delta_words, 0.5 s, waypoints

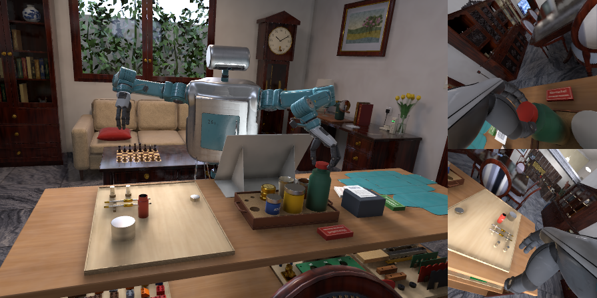R -411 298 1330, 0 100 0, 1 0 -100, 67, tips 16 6 124, 24 87 125, 7 88 126. L 387 355 1103, 0 100 0, -84 1 54, 40, tips 16 -19 124, 24 -74 125, 6 -74 125. Base. Camera 1391, 2 28 96, 100 -6 0

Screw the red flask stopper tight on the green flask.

R near 1 tipaway 0 open 1t500499500i500500500m500500500 L left 2 down 4 away 2 cw 59 close 15t501475494i498515497m501513496 B500500500
